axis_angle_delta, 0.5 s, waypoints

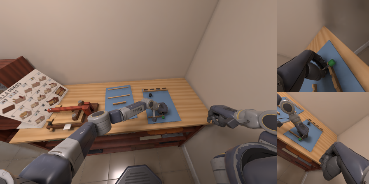R 304 -391 261, -1 0 -100, 100 1 -1, 0, tips 21 44 80, 17 48 124, 6 44 75, -10 40 66, -22 38 59. L 505 -239 30, 21 -13 -97, -1 99 -14, 3, tips 15 -38 124, 23 -56 125, 6 -56 125, -10 -40 62, -21 -39 56. Base. Camera 114 -9 702, 70 -6 -72, -9 -100 0

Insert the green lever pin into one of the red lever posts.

right position: 0.0 0.0 0.0; thumb: 0.0 -0.1 0.0; index: 0.0 0.0 0.0; middle: 0.0 0.0 -0.1; ring: 0.0 -0.1 0.0; little: 0.0 0.0 0.0
left position: -0.1 0.3 1.6; rotation: 0.27 -0.42 0.87 0.5; gripper: 0.0; thumb: 0.2 -1.3 -0.4; index: -0.1 0.5 -0.2; middle: 0.0 0.6 -0.3; ring: 0.0 0.0 -0.4; little: 0.0 -0.1 -0.3
base: 0.0 0.0 0.1
